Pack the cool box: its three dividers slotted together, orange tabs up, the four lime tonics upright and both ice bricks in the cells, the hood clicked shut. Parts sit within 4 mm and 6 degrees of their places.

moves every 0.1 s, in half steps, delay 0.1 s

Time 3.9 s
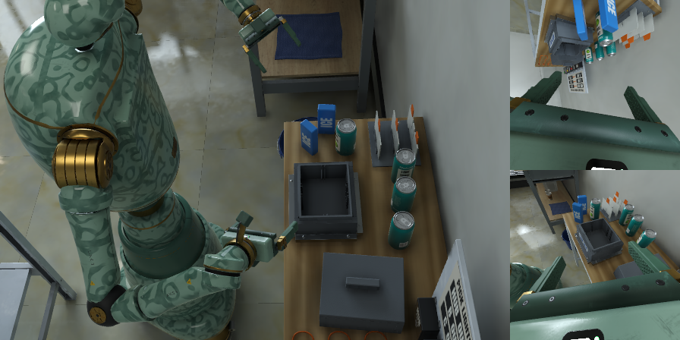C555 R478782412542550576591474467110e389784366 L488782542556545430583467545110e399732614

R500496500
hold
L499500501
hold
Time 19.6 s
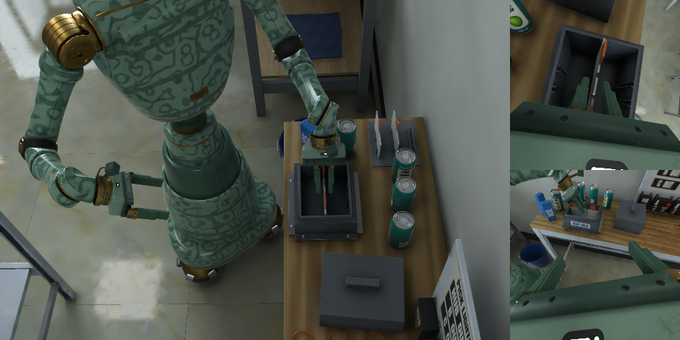C555 R415782431586550512527474407110e325783476 L512829459499581442400500502022e493791560

L500470506
L500444508
L507426516
L523438533
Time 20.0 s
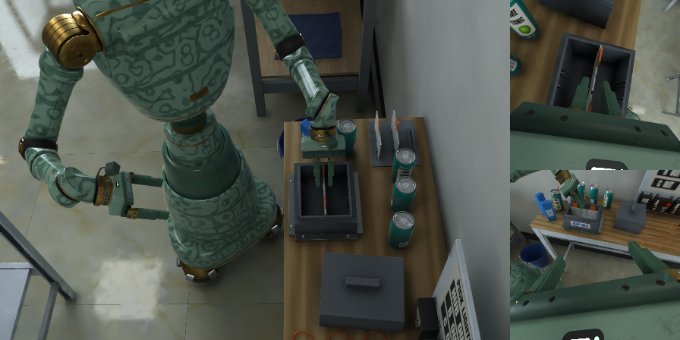C555 R415782431586550512527474407110e325783476 L512820461499581442400500502022e494791561

L540464555
L554488573503500500500
L564500583503500500504e527494567
L565504587e523492572
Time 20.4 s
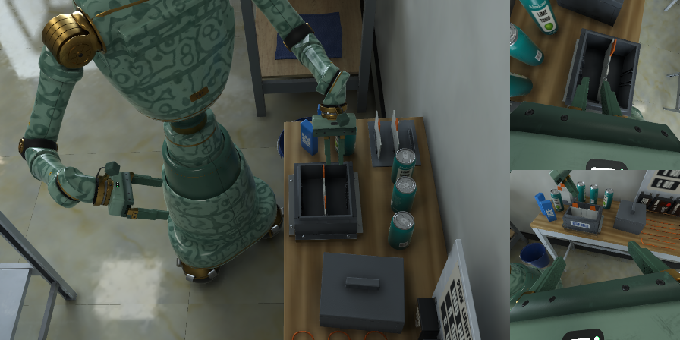C555 R415782431586550512527474407110e325783476 L521813473499582443400500502023e500789569

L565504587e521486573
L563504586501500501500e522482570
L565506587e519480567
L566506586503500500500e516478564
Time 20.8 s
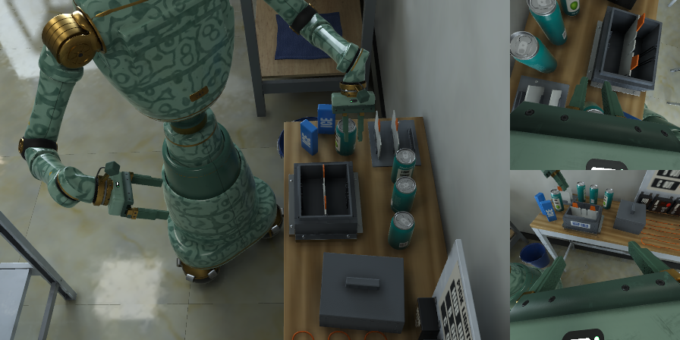C555 R415782431586550512527474407110e325783476 L537814495499582443400500502026e505785589

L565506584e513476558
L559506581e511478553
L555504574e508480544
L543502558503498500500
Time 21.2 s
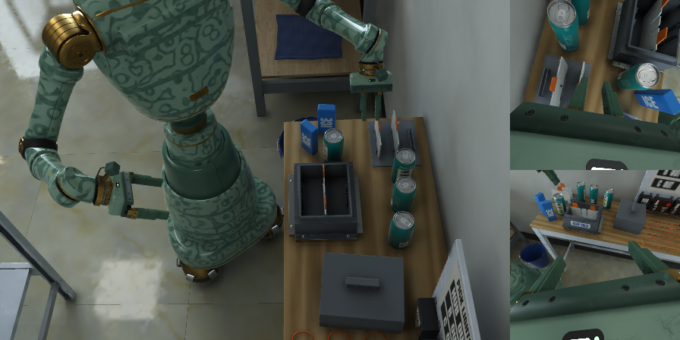C555 R415782431586550512527474407110e325783476 L549815511499583444400500502026e507782598

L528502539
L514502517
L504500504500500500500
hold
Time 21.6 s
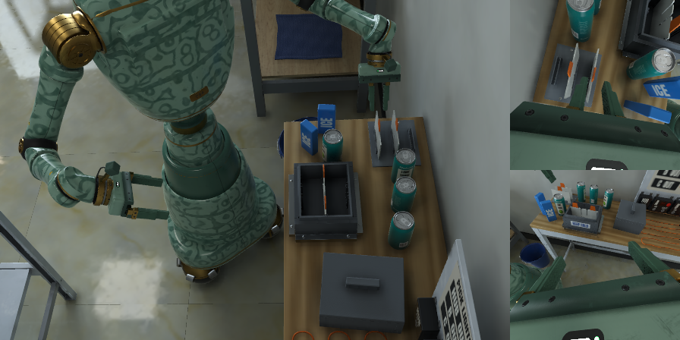C555 R415782431586550512527474407110e325783476 L554815518499583444400500501026e508779603

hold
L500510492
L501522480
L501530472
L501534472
